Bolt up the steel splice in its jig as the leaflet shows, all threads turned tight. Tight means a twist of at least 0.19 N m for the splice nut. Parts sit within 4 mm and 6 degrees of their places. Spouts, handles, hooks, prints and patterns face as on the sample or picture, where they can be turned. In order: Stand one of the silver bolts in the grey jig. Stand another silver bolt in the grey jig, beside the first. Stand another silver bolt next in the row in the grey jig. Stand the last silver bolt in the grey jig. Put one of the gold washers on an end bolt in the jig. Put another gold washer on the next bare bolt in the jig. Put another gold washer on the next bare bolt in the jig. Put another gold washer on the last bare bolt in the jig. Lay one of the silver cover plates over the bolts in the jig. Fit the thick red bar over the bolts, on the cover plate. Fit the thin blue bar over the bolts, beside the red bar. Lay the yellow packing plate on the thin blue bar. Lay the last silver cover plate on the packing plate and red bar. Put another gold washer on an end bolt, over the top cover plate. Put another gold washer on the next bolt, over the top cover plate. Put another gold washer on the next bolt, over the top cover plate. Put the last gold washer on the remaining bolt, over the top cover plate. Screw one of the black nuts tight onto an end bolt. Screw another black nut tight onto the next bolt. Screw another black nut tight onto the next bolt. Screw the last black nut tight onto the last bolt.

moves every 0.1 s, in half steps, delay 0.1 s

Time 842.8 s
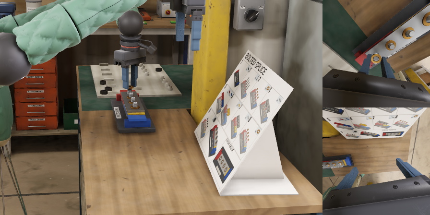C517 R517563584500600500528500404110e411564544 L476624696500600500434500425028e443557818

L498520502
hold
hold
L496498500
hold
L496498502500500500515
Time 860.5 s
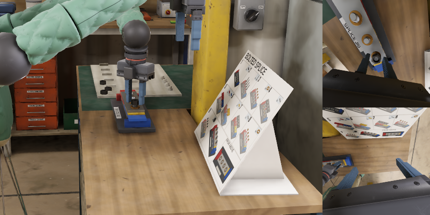C517 R517563584500600500528500404110e411563544 L482624656500600501588500452036e445547776

L496498502500500500464
hold
hold
L498496500
hold
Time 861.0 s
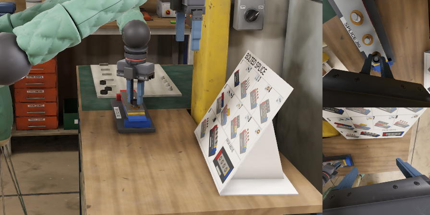C517 R517563584500600500528500404110e411563544 L482624656500600501588500453023e445547776

hold
L498496502498526498500
L498496502498568498500
L498496502498598500500
L498496500500608500500
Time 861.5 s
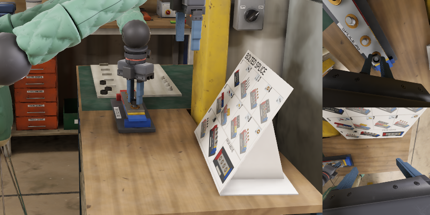C517 R517563584500600500528500404110e411563544 L482624656500600501576500435023e446550777

L496496500500610500500
L496496500498610500500
L496496500498610500500
L496496500498610500500
L496496500498610500500
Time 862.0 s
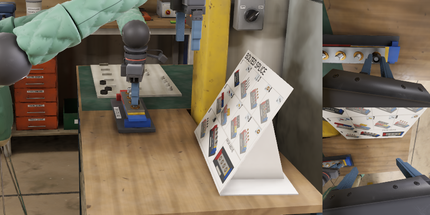C517 R517563585500600500528500404110e411563544 L482624656501600501486501401023e451561779

L496496500498612502500
L496496500500610502500
L496496500500612502500
L496496500498610502500
L496496502498610502500
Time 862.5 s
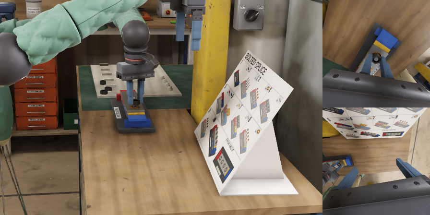C517 R517563584500600500528500404110e411564544 L482625656501600500409501459023e454570780

L496496502500612502500
L496496500500612502500
L496496500500610500500
L496496502500612500500
L496496502500610502500
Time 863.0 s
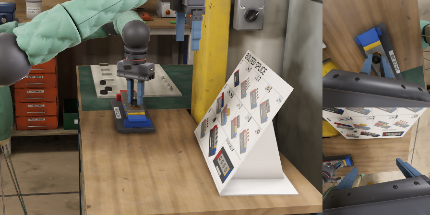C517 R517563584500600500528500404110e411564544 L482625656500600500417501556023e455578780

L496496502502610502500
L496496502502608500500
L496496502500610500500
L496496502500612500500
L496496502502610500500
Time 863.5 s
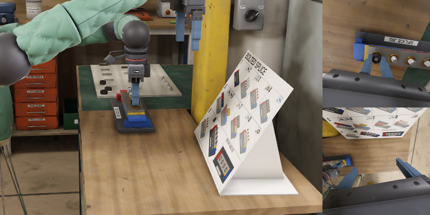C517 R517563584500600500528500404110e411564544 L482625656500600499503501600023e457584780

L496496502502612500500
L498496502502612500500
L498496502500584500500
L498496502500544500500
hold
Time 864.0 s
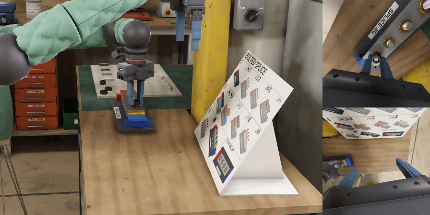C517 R517563584500600500528500404110e411564544 L482625656499600500583500556023e457587779

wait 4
L496494502
hold
hold
L496494502500500500513
hold
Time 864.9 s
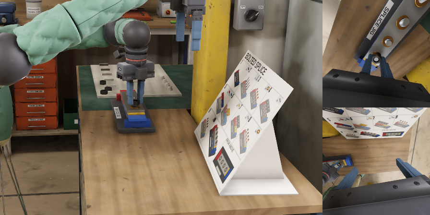C517 R517563584500600500528500404110e411564544 L482625656500600500585500552023e457588779

hold
hold
L498498500502476500500
L498498500502434500500
L498498500500402500500
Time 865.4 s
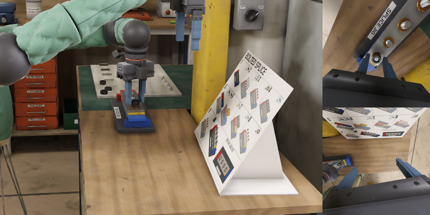C517 R517563584500600500528500404110e411564544 L482624656499600501578500563036e457587779

L498496502498392498500
L496496502500390498500
L496496502500390500500
L498498500500388500500
L498498502500388500500
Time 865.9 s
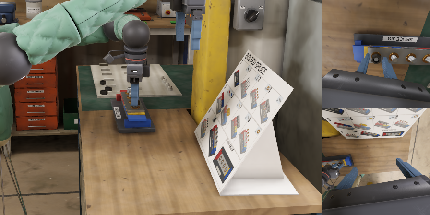C517 R517563585500600500528500404110e411563544 L482624656500600500491500600036e456583779

L496496502500388500500
L498496502498388500500
L498496500498388498500
L496496500500392500500
L496496502500392500500
